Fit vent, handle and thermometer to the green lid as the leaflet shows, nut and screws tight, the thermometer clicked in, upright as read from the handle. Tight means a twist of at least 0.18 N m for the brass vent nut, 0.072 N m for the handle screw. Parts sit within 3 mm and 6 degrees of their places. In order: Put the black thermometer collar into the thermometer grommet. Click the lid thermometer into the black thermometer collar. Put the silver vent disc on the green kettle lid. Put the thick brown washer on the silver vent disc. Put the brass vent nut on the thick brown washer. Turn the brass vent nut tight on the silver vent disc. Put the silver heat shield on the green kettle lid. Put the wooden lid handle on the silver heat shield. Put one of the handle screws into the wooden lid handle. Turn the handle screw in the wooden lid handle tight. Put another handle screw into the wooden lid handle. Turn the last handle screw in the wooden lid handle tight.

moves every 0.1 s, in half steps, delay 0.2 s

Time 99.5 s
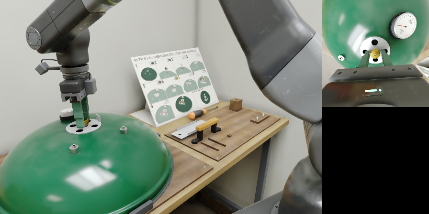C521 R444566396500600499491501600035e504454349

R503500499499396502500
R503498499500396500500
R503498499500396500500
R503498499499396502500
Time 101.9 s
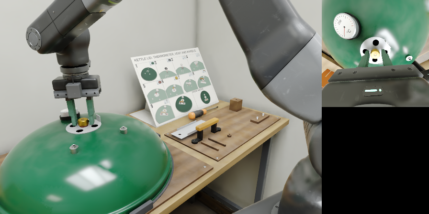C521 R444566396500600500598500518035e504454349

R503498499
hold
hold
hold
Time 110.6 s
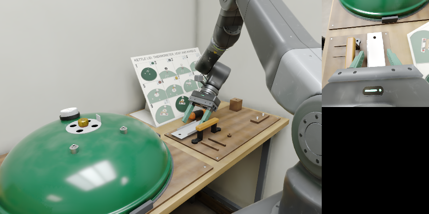C521 R525595449450573454432500574068e551483412

hold
hold
R501498498501500498460
R501498498501500498460
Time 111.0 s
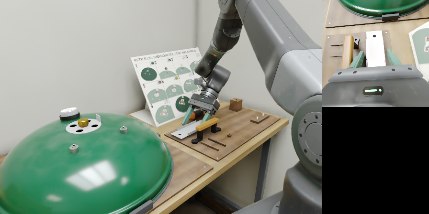C521 R525597448449573454432499574068e551485413

R498498499500500500460
hold
R499500497500500500490
R499500497500500500490
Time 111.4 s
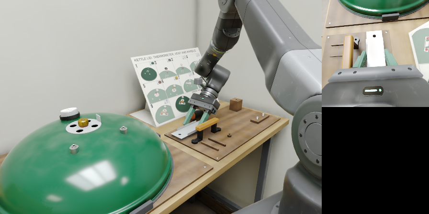C521 R525597449450573454432500574054e551484413

R499500497500500500490
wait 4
R501482498
R501462498
R498434499
R493412496
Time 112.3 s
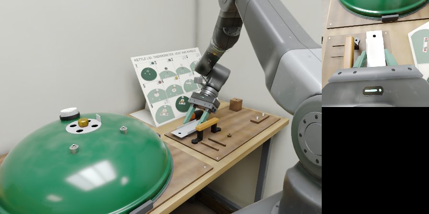C521 R525595449450573454432500574053e551484412

R476402482
R455406462502500501500
R436422442
R425438429502500501500
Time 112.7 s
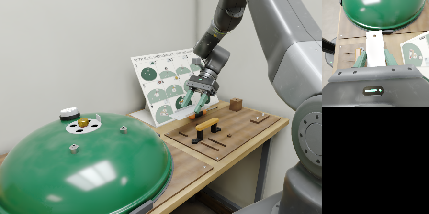C521 R522576446450574455433499574053e551472405

R422448421502500501500
R426452414502500501500
R428460411
R427466408
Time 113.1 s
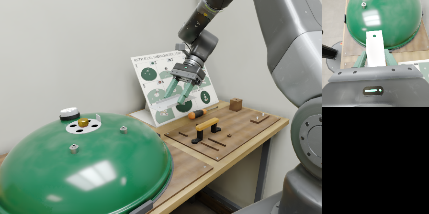C521 R505563430449574456433498574053e545458389

R424476409
R424484409
R424494406497498501500
R425500407
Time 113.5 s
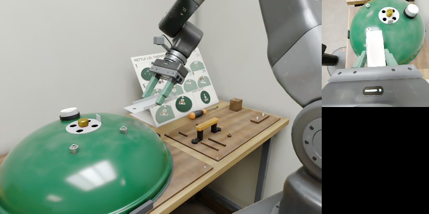C521 R488557410449574456433498574053e539448374

R437504415497500501500
R451506428
R470516454498500499500
R487522477
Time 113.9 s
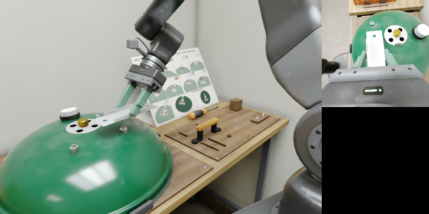C521 R473557391450573455432499573053e533444363

R497516494
R501504498
hold
hold
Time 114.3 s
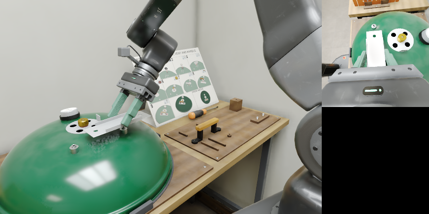C521 R470561387450573454432500573053e529445362

hold
R503498499
R504498500
hold
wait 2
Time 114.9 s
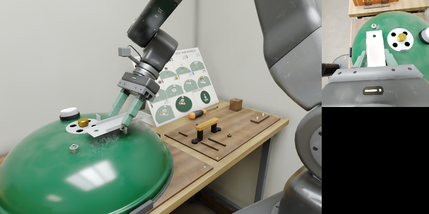C521 R470561387450573454432500573053e529445362

R491500488
R478502477
R468502467
R462502461
R467502464
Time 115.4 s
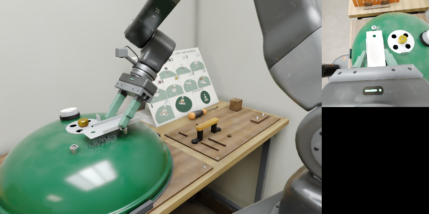C521 R467561385450573454432500573053e528445361

R474504472
R486508483499502502500
R497514494
R501514498
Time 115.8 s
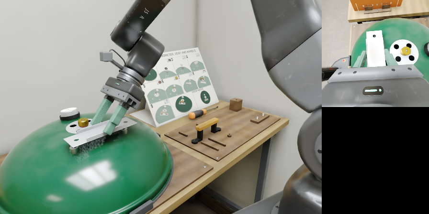C521 R460562377450574454432500573053e524445358

R500510500
R503504499
hold
hold
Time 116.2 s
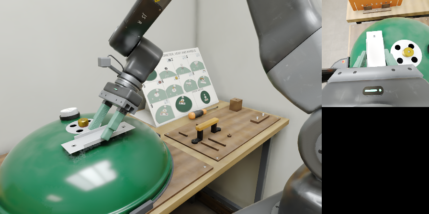C521 R459565377449573454433500574053e523447359

hold
R501500498
R501502498500500500512
hold
hold
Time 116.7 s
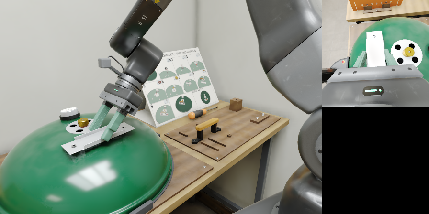C521 R459566377449573454433500574053e522447359

hold
hold
hold
hold
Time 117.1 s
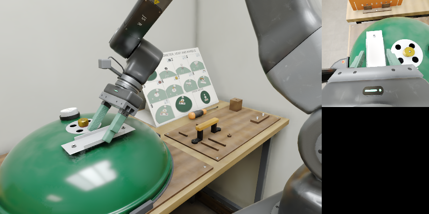C521 R459566377449573454433500574065e522447360

hold
R503480499
R507464504
R524464527503500499500
R547474555
R569486579504500500500
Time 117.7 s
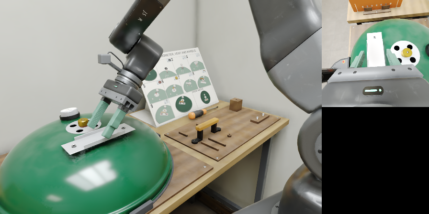C521 R459562377449573454433500574065e524445358

R583498586
R592502586504500500500
R595504584504500500496
R596510579503500499500
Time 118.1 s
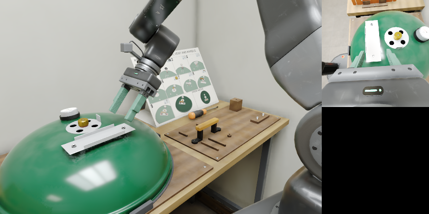C521 R473559393449574456433498574065e532445363

R596516579502500496492
R595522577
R597528573501500498486
R596534571498500499500
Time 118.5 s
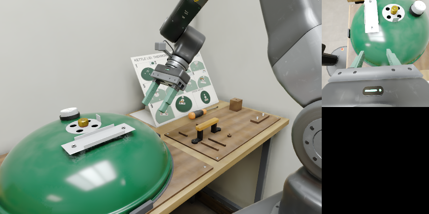C521 R494561411450576458433497574065e540448374

R595540568498500499494
R598544563498500499500
R599542556498500499495
R592540544498500499500
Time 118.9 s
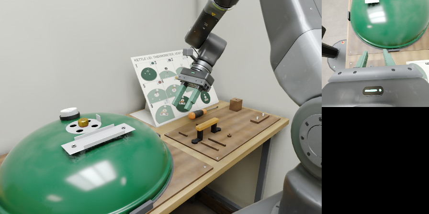C521 R516569427450575457433498574045e548456388

R579538531498500499500
R549536518498500499500
R521532507
R506518501
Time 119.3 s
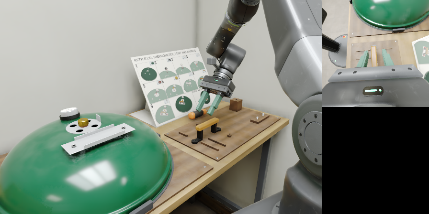C521 R536578438450574455433500574040e558466400

hold
R499498497
R497498496500500500500
hold
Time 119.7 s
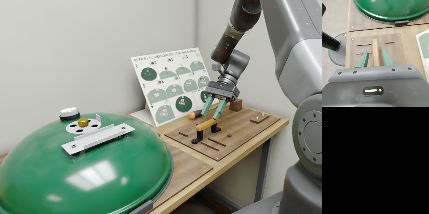C521 R540583439451574455433500574040e559469403

hold
hold
R496498498
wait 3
R495506493
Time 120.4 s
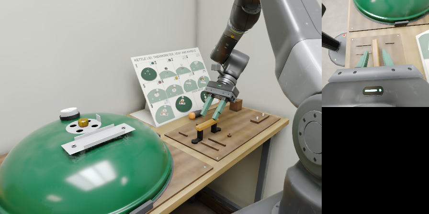C521 R539583439451574455433500574040e559469403

R491516488
R492526489
R497530494
R497526496
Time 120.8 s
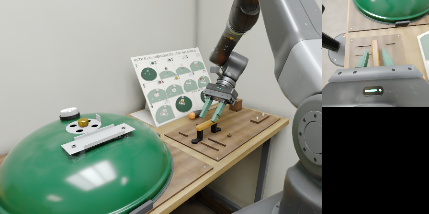C521 R538585438451574455433500574040e558470404

R499518497
R501508498
hold
hold
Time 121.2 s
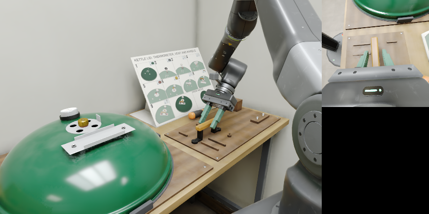C521 R538590437450574455433500574040e558473406

R499498497500500500460
hold
hold
hold
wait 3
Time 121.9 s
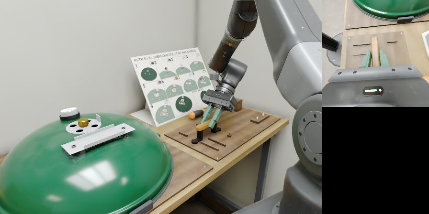C521 R538590437450574455433500574022e558473406

hold
R498480499
R496460498
R486434492
R467418485503500499500
